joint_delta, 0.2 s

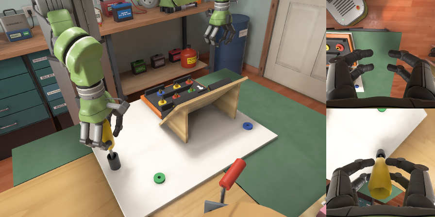R joints 34 -3 28 89 120 148 166, 407 -416 116, 1 0 -100, 17 -99 1, 20, tips 18 -19 130, 18 18 131, -18 17 130, -18 -17 130. L joints 6 -13 70 48 131 134 4, 507 241 157, 0 0 -100, 51 86 0, 30, tips 18 23 131, 18 -23 131, -18 -22 130, -18 23 131. Torso joints 839. Base. Camera 778 -715 529, -43 69 -59, 88 48 -7

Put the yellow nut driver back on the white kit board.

R499494518497482522483512t500492500i500509500m500509500r500491500 L500500500500500500500501t500500500i500500501m500499501r500500501 B500500500
